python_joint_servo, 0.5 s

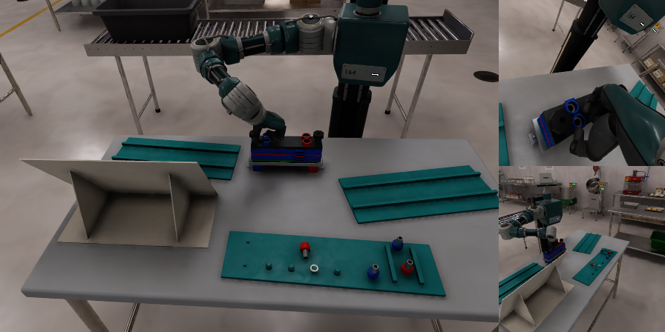R joints 75 67 -77 109 120 -99 -94, 368 -234 114, -4 -6 -100, -77 64 -1, 16, tips 17 25 107, 18 68 107, 6 44 74, -10 40 65, -22 40 58. Torso joints 701. Base. Camera 1182 -19 751, -71 -24 -66, -29 96 -4
arm.servo_j([1.307, 1.163, -1.341, 1.896, 2.090, -1.736, -1.645])
arm.gripper.move(0.016)
arm.move_thumb(0.017, 0.025, 0.107)
arm.move_index(0.018, 0.068, 0.107)
arm.move_middle(0.006, 0.044, 0.074)
arm.move_ring(-0.010, 0.040, 0.065)
arm.move_little(-0.022, 0.040, 0.058)
torso.move(0.701)
base.move(0.000, 0.000, 0.000)

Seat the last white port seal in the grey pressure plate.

arm.servo_j([1.388, 1.159, -1.357, 1.879, 2.147, -1.741, -1.575])
arm.move_index(0.018, 0.068, 0.108)
arm.move_middle(0.007, 0.044, 0.074)
arm.move_little(-0.021, 0.039, 0.060)
